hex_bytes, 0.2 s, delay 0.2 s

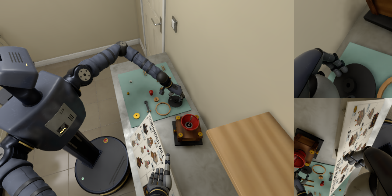R 26 645 146, 17 24 96, -10 97 -23, 96, tips 15 -12 123, 21 106 124, 4 106 125, -13 107 122, -28 104 102. L 136 972 663, 0 100 0, -97 0 23, 45, tips 15 -17 124, 24 -77 125, 6 -77 125, -10 -40 66, -21 -39 60. Base. Camera 1019, -6 82 57, 100 7 0

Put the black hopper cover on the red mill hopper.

8008008008008008000008008008008008008008008008008008008008008008008007FD816800800800A6A8017E9800800825800800828800800800800800800800800800800
